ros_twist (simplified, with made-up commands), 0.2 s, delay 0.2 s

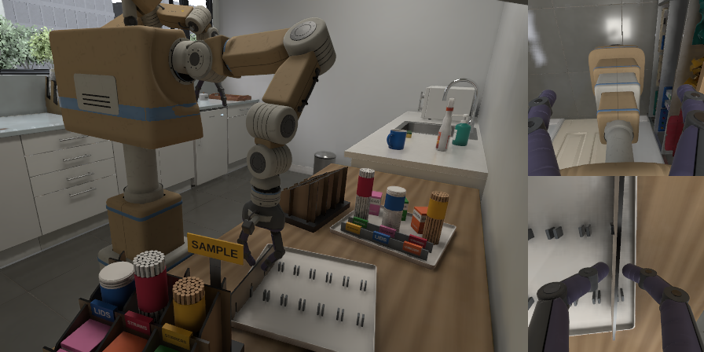R -141 -553 906, -1 8 -100, -11 99 8, 14, tips 0 -16 146, 0 15 147. L 347 -5 1175, 0 0 -100, 0 -100 0, 126, tips 0 75 146, 0 -74 147. Base. Camera -652 -870 1309, 81 49 -32, 52 -85 3

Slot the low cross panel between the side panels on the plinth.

right_twist: {linear: {x: 0.000, y: 0.000, z: 0.000}, angular: {x: 0.00, y: 0.00, z: 0.00}}
right_gripper: {position: 0.012}
right_thumb: {thumb_x: 0.000, thumb_y: 0.015, thumb_z: 0.000}
right_index: {index_x: 0.000, index_y: -0.013, index_z: 0.000}
left_twist: {linear: {x: 0.000, y: 0.000, z: 0.000}, angular: {x: 0.00, y: 0.00, z: 0.00}}
left_gripper: {position: 0.126}
left_thumb: {thumb_x: 0.000, thumb_y: 0.000, thumb_z: 0.000}
left_index: {index_x: 0.000, index_y: 0.000, index_z: 0.000}
cmd_vel: {linear: {x: 0.000, y: 0.000}, angular: {z: 0.00}}
